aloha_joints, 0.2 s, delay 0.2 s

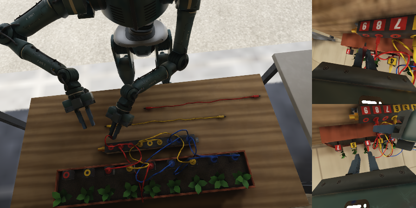R joints 50 70 -71 126 15 -43 66, 507 -228 1019, 83 25 -50, -29 96 0, 24. L joints 28 -6 -51 81 -6 -48 28, 539 -151 930, 73 -46 -50, 54 84 0, 11. Torso joints 471. Base. Camera 752 58 1729, -40 -1 -92, 8 100 -4
[0.493, -0.110, -0.894, 1.418, -0.109, -0.842, 0.489, 0.10, 0.866, 1.214, -1.238, 2.193, 0.256, -0.742, 1.158, 0.22, 0.471, 0.000, 0.000, 0.000]

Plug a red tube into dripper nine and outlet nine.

[0.555, -0.177, -0.884, 1.240, -0.111, -0.753, 0.500, 0.00, 0.872, 1.280, -1.252, 2.197, 0.267, -0.680, 1.163, 0.22, 0.471, 0.000, 0.000, 0.000]
